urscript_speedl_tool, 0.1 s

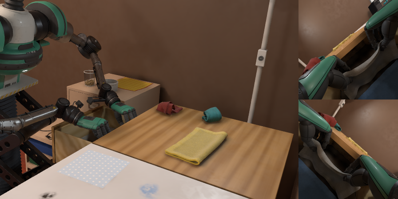R -127 565 1088, 46 88 -10, 86 -47 -20, 0, tips 15 38 126, 21 53 126, 4 52 126, -13 47 122, -28 49 110. L -55 569 1213, 33 88 -33, -63 47 62, 4, tips 15 -38 124, 21 -56 126, 3 -57 125, -12 -51 121, -27 -52 109. Base. Camera 670, 2 33 94, 100 -7 0

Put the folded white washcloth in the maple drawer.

speedl(in_tool([0.011, -0.047, 0.009, 0.30, 0.08, -0.12]), a=5) # right
rq_move(255) # right
set_thumb([0.000, 0.000, 0.000]) # right
set_index([0.000, 0.000, 0.000]) # right
set_middle([0.000, 0.000, 0.000]) # right
set_ring([0.000, 0.000, 0.000]) # right
set_little([0.000, 0.000, 0.000]) # right
speedl(in_tool([0.014, 0.046, -0.007, -0.21, 0.06, 0.12]), a=5) # left
rq_move(255) # left
set_thumb([0.000, 0.000, 0.000]) # left
set_index([0.000, 0.000, 0.000]) # left
set_middle([0.000, 0.000, 0.000]) # left
set_ring([0.000, 0.000, 0.000]) # left
set_little([0.000, 0.000, 0.000]) # left
set_base([0.000, 0.000, 0.00])
